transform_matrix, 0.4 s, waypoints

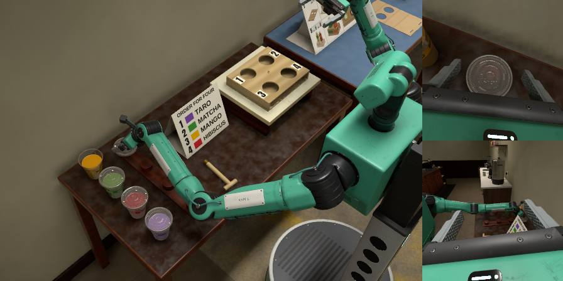R 464 -188 571, 12 99 -7, 98 -11 18, 110. L 864 418 75, 69 15 -71, 21 -98 0, 110. Base. Camera -230 1053 1526, 44 -46 -77, -72 -69 0
right matrix: -0.170 0.978 0.119 0.464 0.089 -0.105 0.990 -0.188 0.981 0.179 -0.069 0.571; gripper: 0.110
left matrix: 0.694 0.208 0.689 0.864 0.148 -0.978 0.146 0.418 0.705 0.001 -0.710 0.075; gripper: 0.110
base: 0.000 0.000 0.000

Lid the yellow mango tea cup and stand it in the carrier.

left matrix: 0.694 0.208 0.689 0.865 0.148 -0.978 0.145 0.419 0.705 0.001 -0.710 0.033
